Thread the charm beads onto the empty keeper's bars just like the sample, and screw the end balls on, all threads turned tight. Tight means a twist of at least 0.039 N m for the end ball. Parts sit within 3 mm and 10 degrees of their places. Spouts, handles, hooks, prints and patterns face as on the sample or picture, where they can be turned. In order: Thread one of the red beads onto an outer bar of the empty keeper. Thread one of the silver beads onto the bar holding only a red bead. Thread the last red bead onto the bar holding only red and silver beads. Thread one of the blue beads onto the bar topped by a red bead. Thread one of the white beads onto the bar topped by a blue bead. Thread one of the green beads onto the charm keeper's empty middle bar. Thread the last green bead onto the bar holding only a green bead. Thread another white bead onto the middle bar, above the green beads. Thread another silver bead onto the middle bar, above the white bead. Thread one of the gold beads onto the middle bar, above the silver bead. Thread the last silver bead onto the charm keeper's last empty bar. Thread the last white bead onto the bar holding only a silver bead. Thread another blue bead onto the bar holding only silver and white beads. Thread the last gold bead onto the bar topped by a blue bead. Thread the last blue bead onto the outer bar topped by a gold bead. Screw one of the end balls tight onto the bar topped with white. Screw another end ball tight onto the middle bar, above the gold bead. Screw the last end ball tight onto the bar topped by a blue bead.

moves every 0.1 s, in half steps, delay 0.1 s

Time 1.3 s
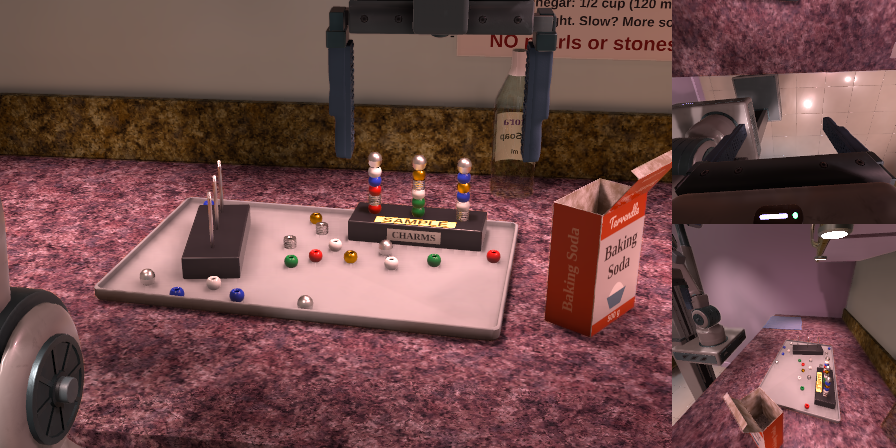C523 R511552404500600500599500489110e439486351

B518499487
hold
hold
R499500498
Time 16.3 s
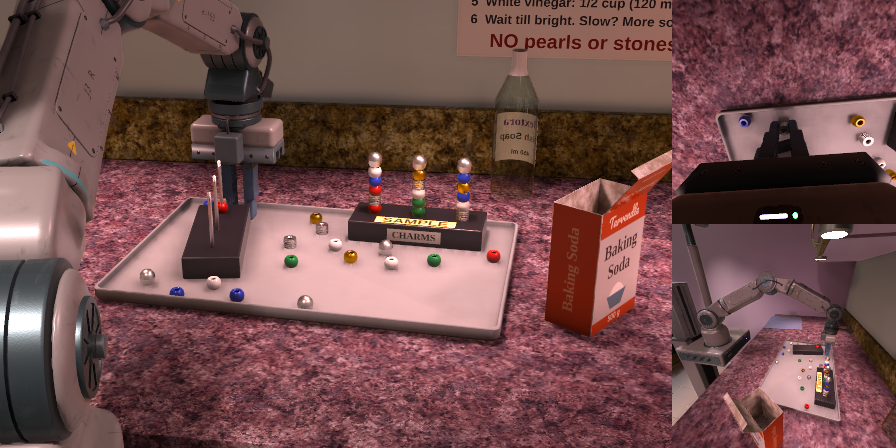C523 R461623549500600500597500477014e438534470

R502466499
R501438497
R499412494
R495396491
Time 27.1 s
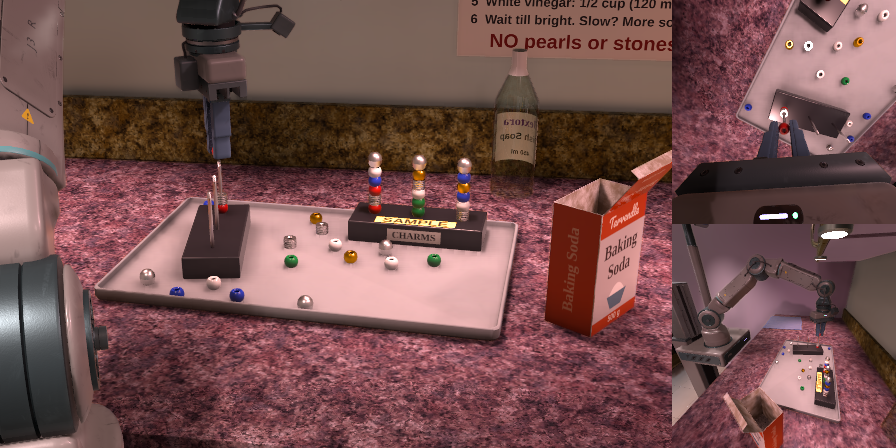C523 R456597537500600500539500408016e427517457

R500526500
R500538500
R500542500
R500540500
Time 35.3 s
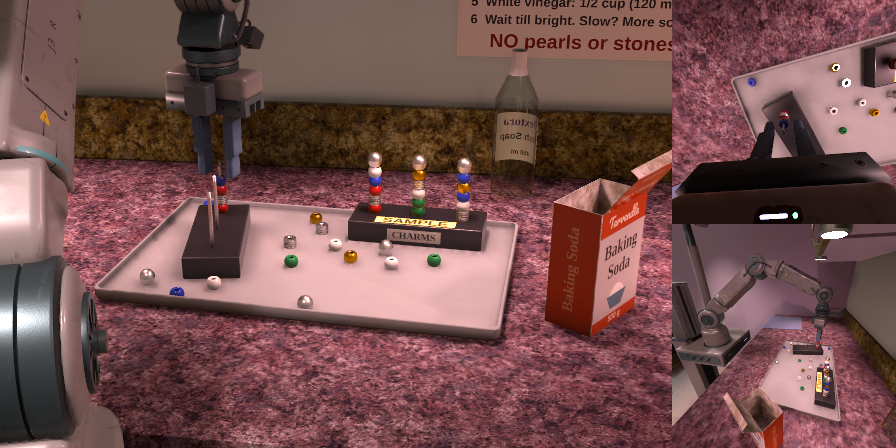C523 R456602537500600500592500461028e432516457

R502448433500490500500e491444442
R503468405498484501500
R504492390498478501500
R506512389500476500500
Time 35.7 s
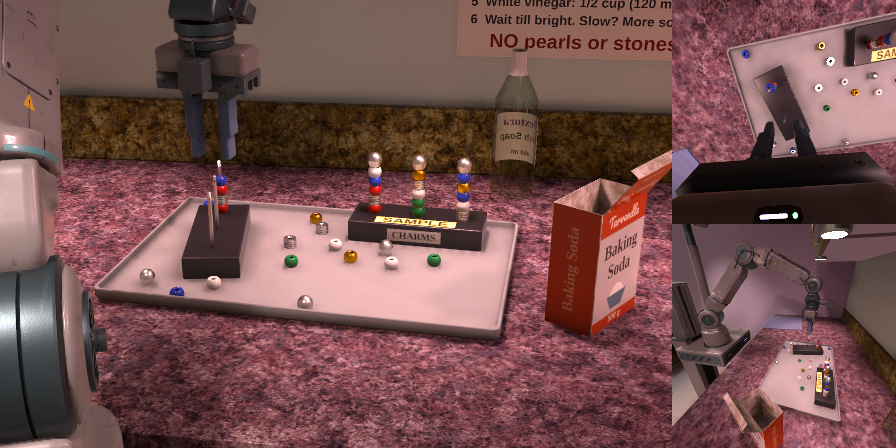C523 R456593521500600500595500470028e431504445

R504536395500476500500
R503556407497478499500
R502576433497484499500
R502586461500490500500
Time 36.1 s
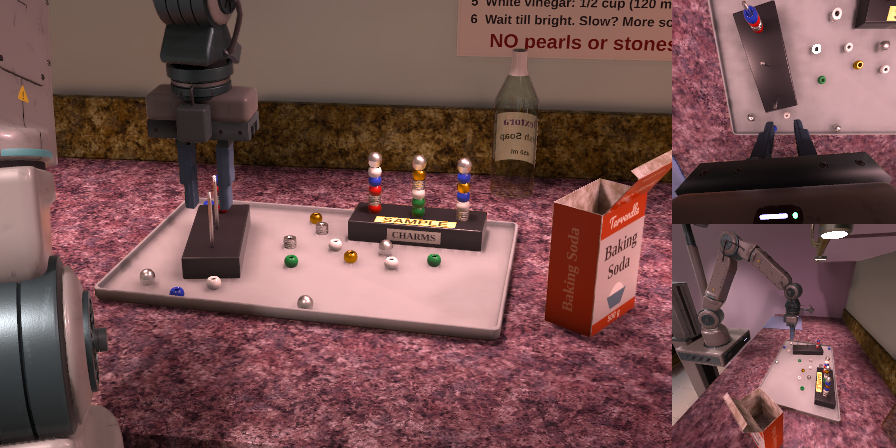C523 R457602500500600500599500487028e434494430

R501572483500496500500
R501546495
R499522498
R500506500
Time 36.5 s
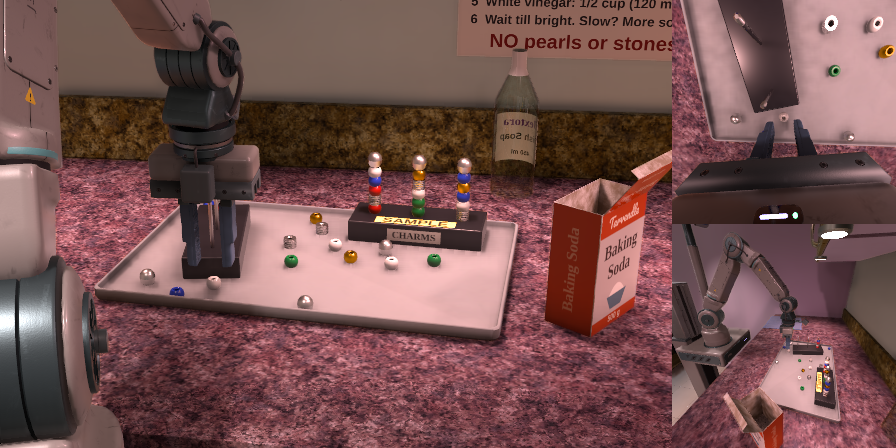C523 R458615496500600500599500489028e434497435

hold
hold
R500514500
R500528500
R500530500
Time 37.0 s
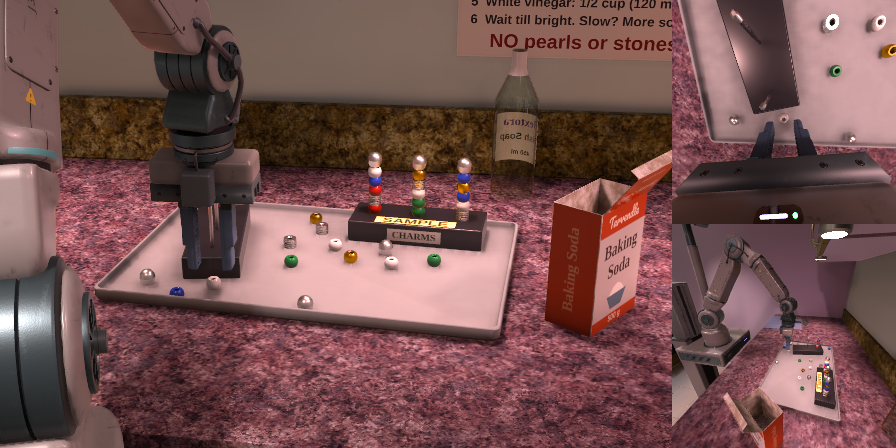C523 R458617496500600500599500489028e434498436

R500524500
R500516500
R500510500
hold
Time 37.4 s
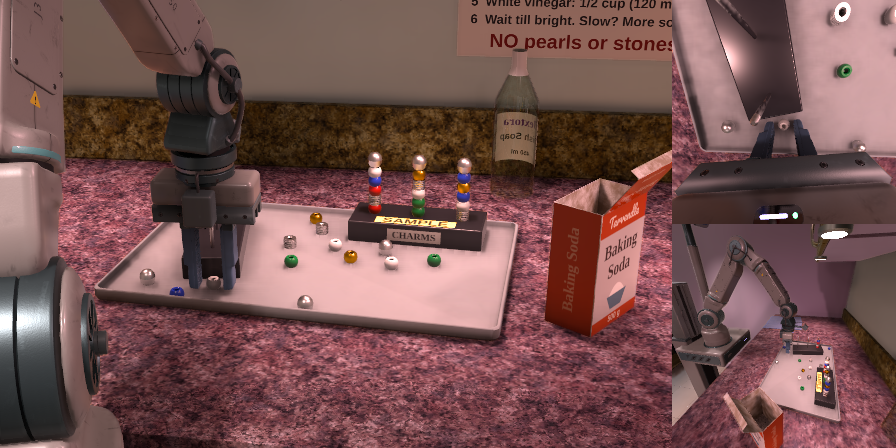C523 R458622496500600500599500489028e435500439

hold
R500500500500500500484
hold
hold
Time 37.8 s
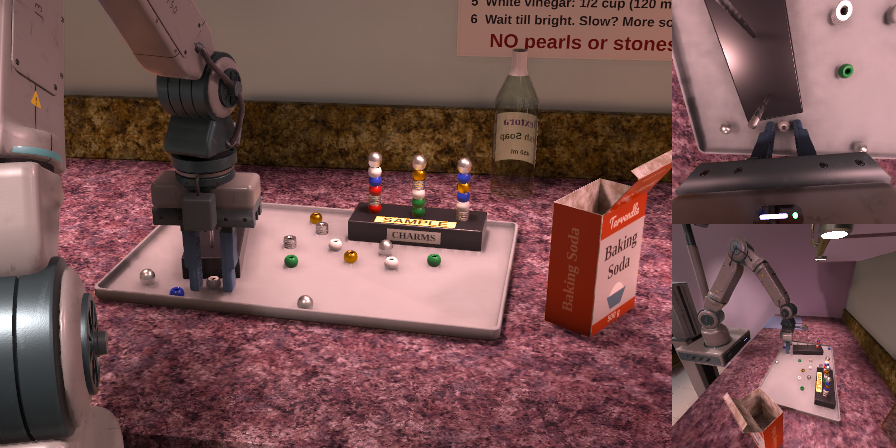C523 R458623496500600500599500489016e435500439

hold
R500496500500500500495
R500484500
R500466500
R500436500
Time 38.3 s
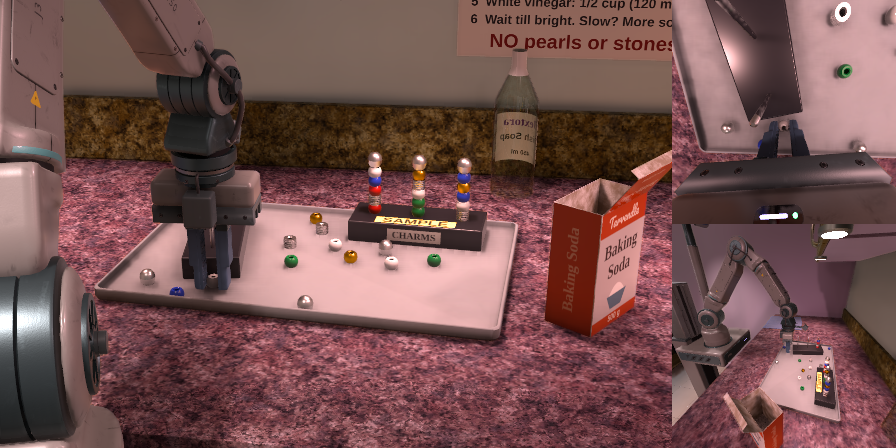C523 R458621496500600500599500489016e435499438

R501410502e492470451
R502398511
R498402527
R497420558
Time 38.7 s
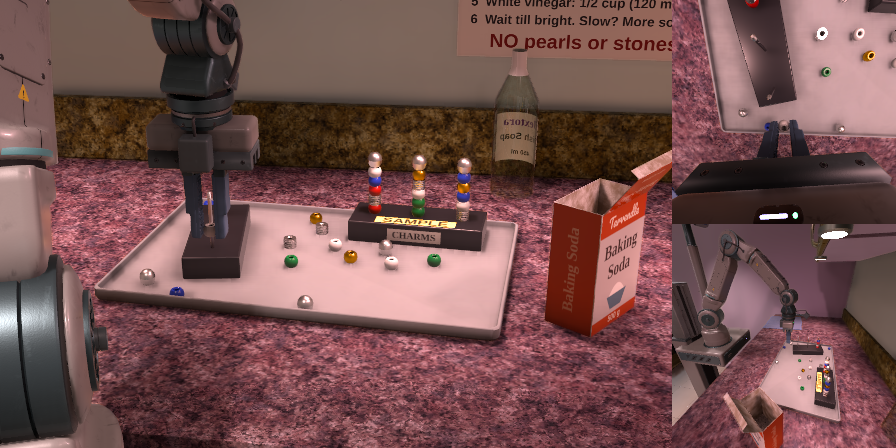C523 R458604497500600501599500489016e434494429

R498442585
R496468605
R494486611
R497500607500500500500
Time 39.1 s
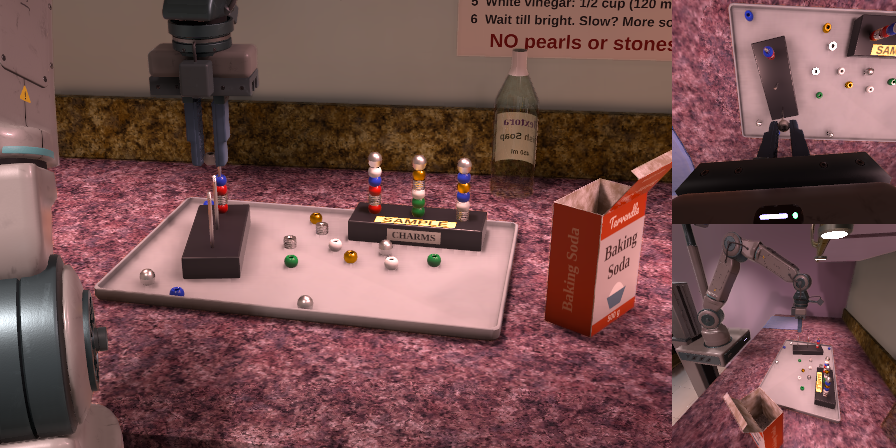C523 R457590514500600500599500489016e433497436

R496508598
R498516571
R498516543
R500510519
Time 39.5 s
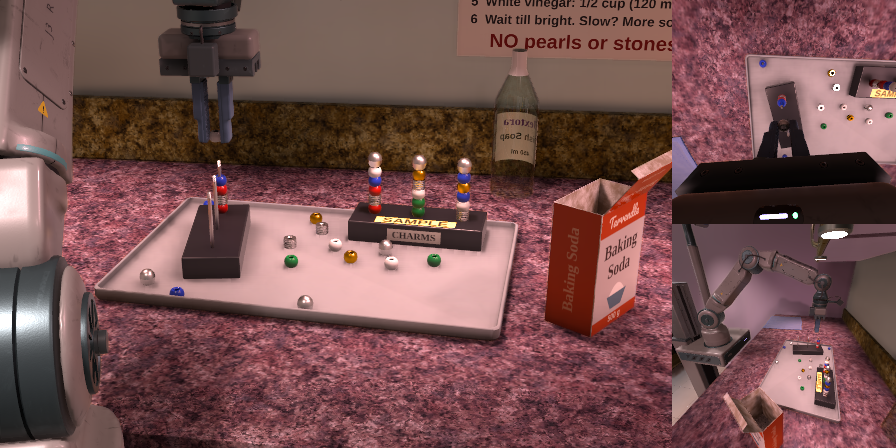C523 R456591534500600499599500489016e434510452

hold
hold
hold
hold
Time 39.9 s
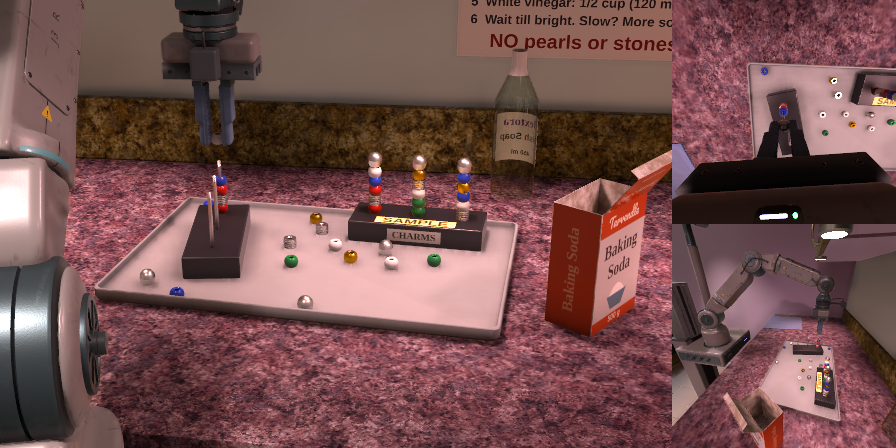C523 R456593536500600500599500489016e434512454

R500510500
R500522500
R500526500
R500522500
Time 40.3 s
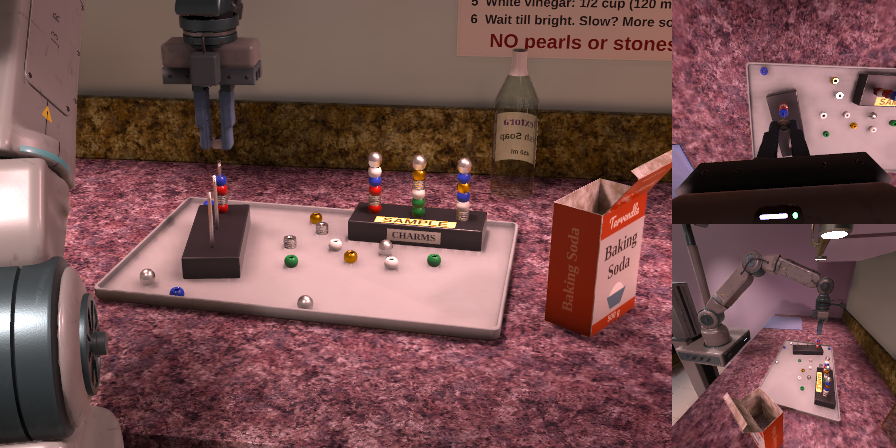C523 R456595536500600500599500489016e434513454

R500518500
R500518500
R500522500
R500526500
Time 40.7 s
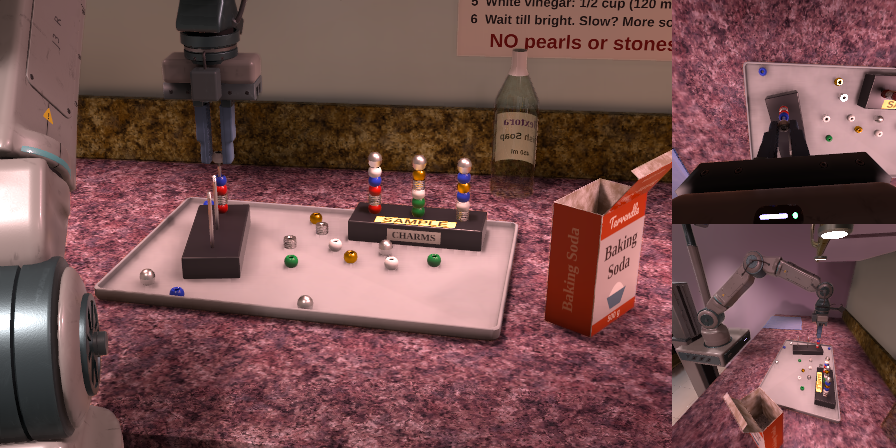C523 R456599536500600500599500489016e434514455

R500520500
R500510500500500500512
hold
R500502500
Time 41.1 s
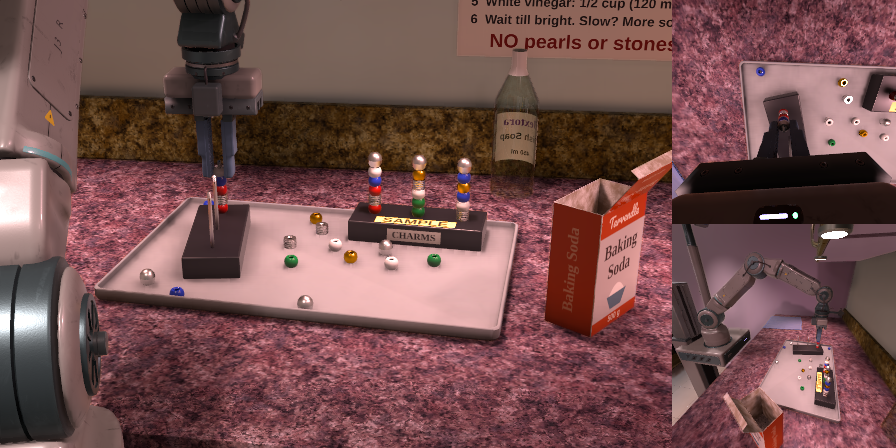C523 R456604536500600500599500489025e434515456

hold
R500498500
R500484500
R502470496
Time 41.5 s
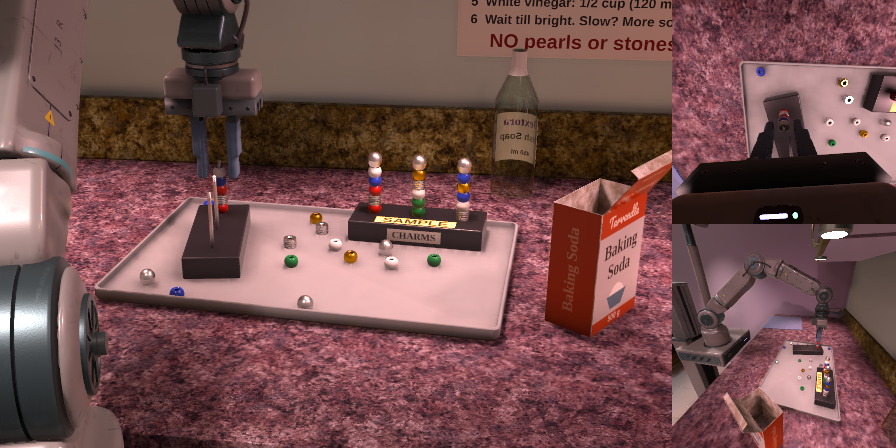C523 R456603536500600500599500489028e434515456

R516462484e498480480
R532464467500502500500
R549484445
R564510429500502500500
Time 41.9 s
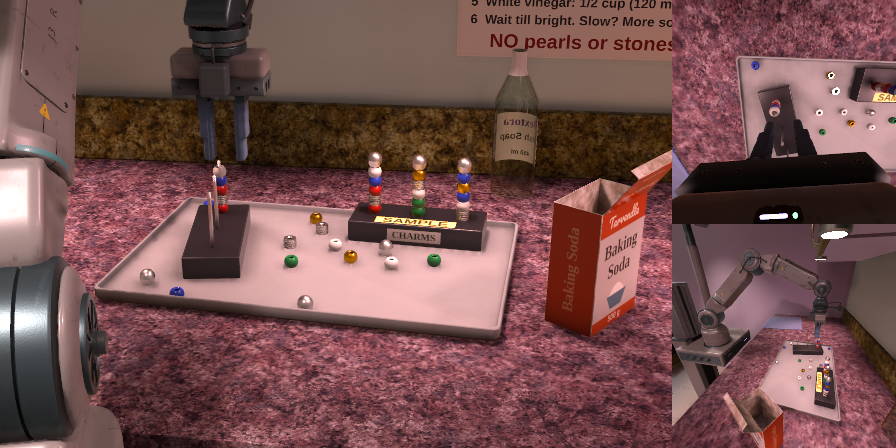C523 R460596532500600500599500489028e434511453

R568534427500504500500
R564550431
R552564443500502500500
R542568454500502500500
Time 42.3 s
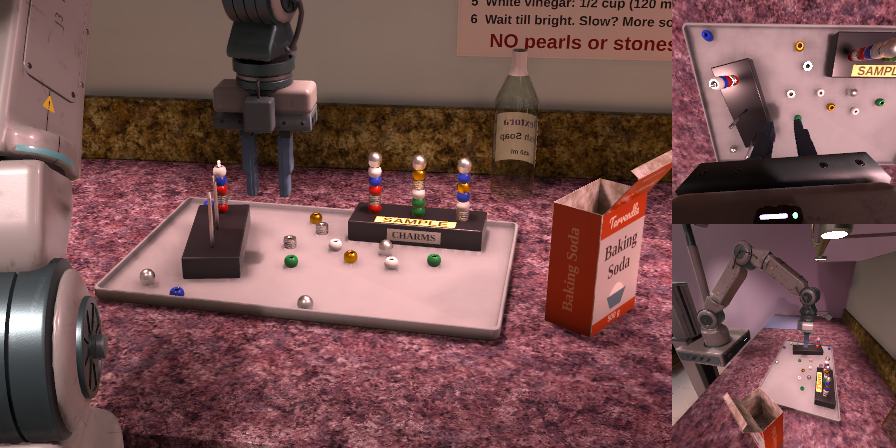C523 R474604516500600500599500487028e440505446

R526558473
R510540489
R501520497
hold
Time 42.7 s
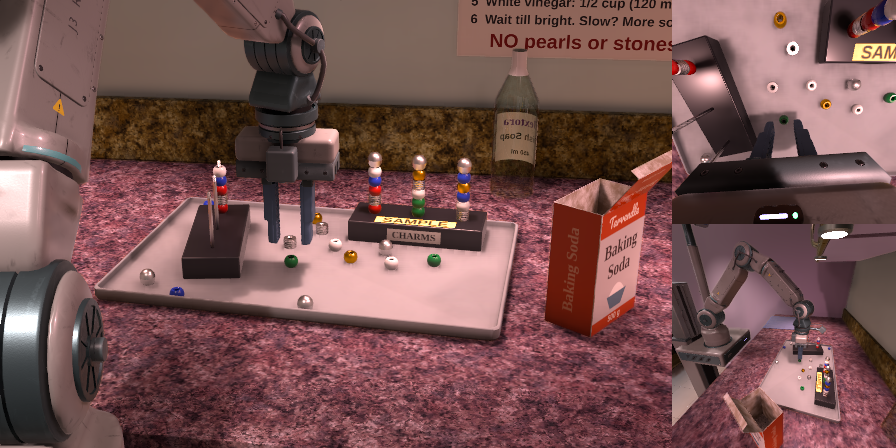C523 R479616511500600500599500486028e443506448

hold
hold
R500514500
R502528499
R502530499
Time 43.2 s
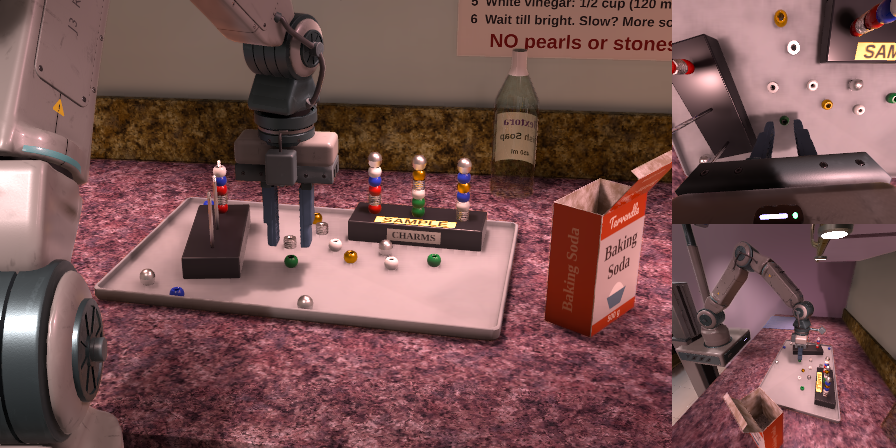C523 R479617511500600500599500486028e443507448

R500524500
R500514500
R500508500
R502504499
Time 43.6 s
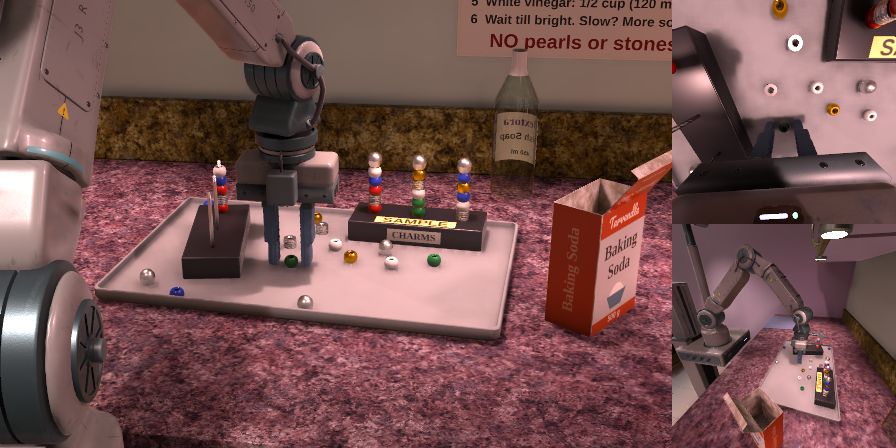C523 R479622511500600500599500486028e444509451

hold
hold
R500500500500500500484
hold
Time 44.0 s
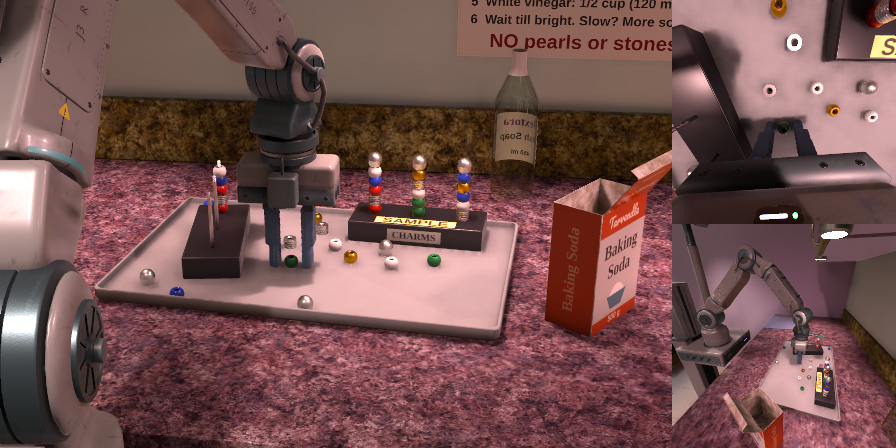C523 R479623511500600500599500486028e444509451

hold
hold
R500498500500500500496
R500484500
R496466500
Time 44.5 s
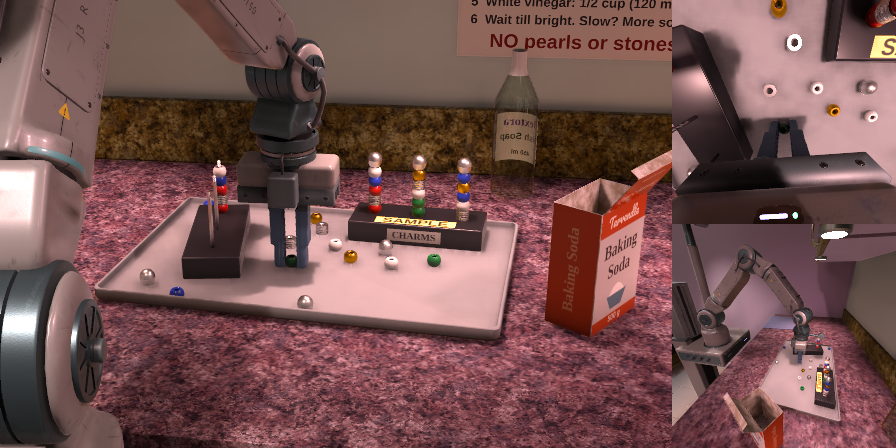C523 R479622511500600500599500486016e444509451

R482438509
R467418520
R449414528e465480477
R436418534
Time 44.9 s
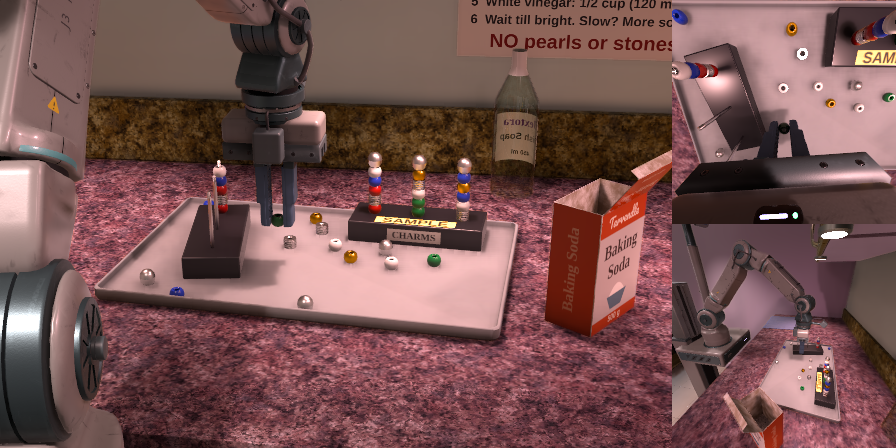C523 R474608514500600500599500486016e441505446

R428428539
R430440540
R446464530
R465486519
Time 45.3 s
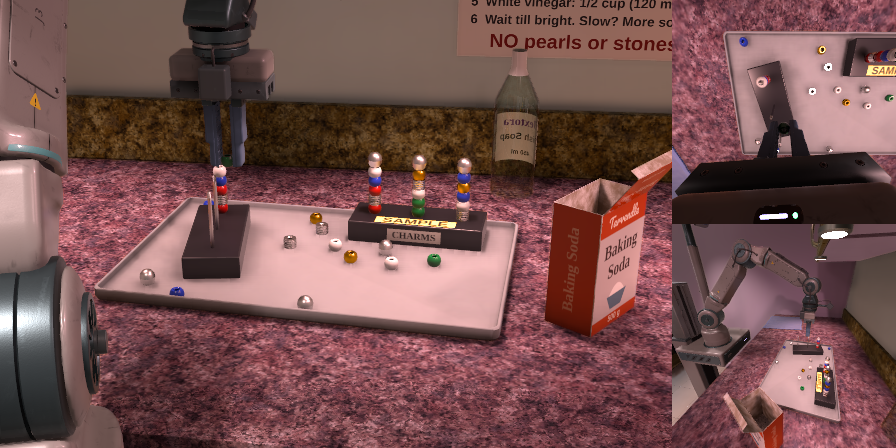C523 R459593522500600500599500486016e434503443

R485498509
hold
hold
R500500500
R500502500
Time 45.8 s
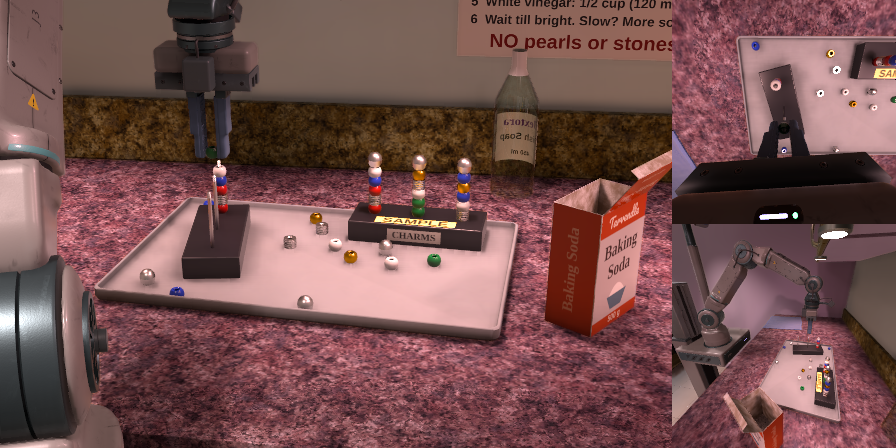C523 R456593524500600500599500486016e433503444

R500512500
R502522499
R502524499
R500522500500502500500
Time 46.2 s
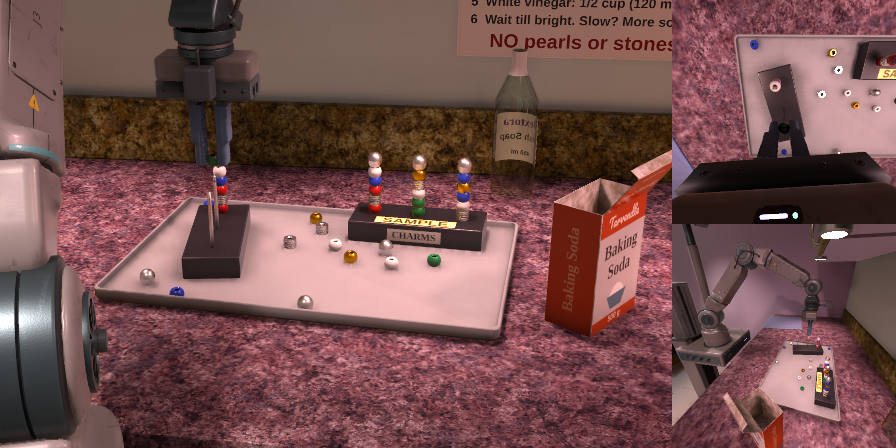C523 R456596524500600500599500486016e433504445

R500518500
R500518500
R500528500
R500540500
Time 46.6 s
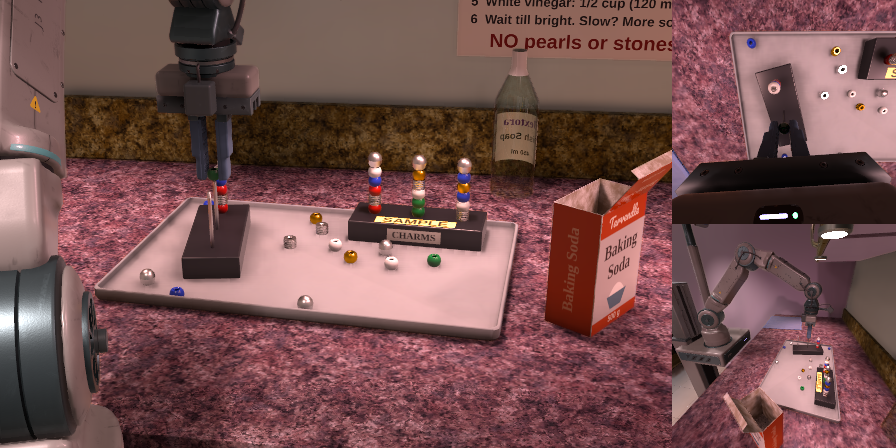C523 R456600524500600500599500485016e432505446

R501548502
R500546500
R500546500
R500544500
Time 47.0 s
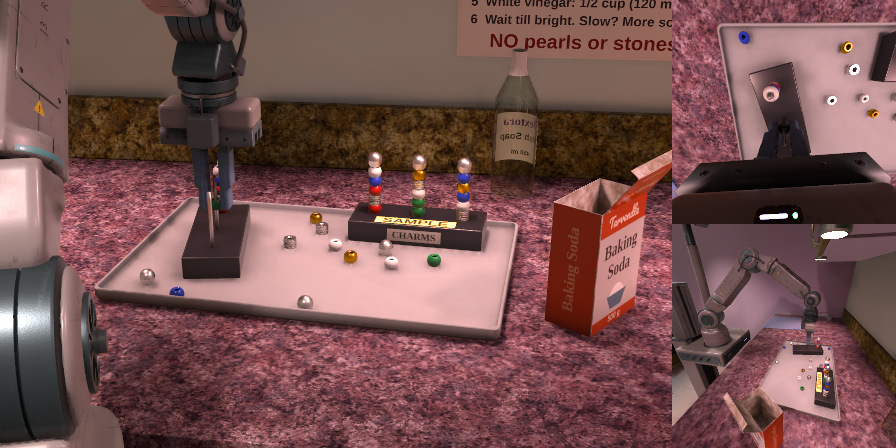C523 R456610524500600500599500485015e433508450

R500530500
R500514500500500500513
hold
hold
